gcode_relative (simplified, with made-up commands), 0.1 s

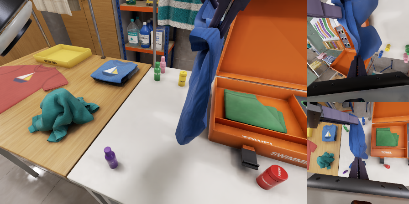R 379 -128 1121, 36 5 -93, -49 -84 -23, 3. L 529 -173 1131, 1 -68 -73, 49 64 -59, 3. Base. Head -5 42. Camera 153 -7 1178, 74 -7 -67, -9 -100 0

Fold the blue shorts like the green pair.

T1 G91 G1 X0.0 Y0.0 Z0.0 A0.0 B0.0 C0.0 S0.0
T2 G91 G1 X0.0 Y0.0 Z0.0 A0.0 B0.0 C0.0 S0.0
